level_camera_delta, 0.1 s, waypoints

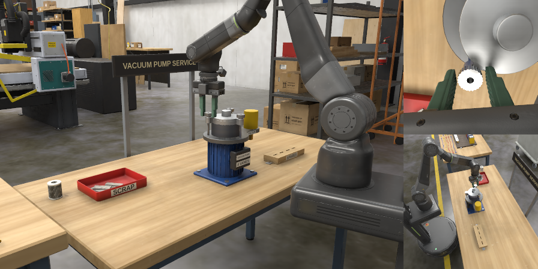R 25 266 1341, 0 100 0, 84 0 -55, 37. Base. Camera 514, 0 25 97, 100 0 0

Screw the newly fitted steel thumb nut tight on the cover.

R500501500500423500500 B500501500
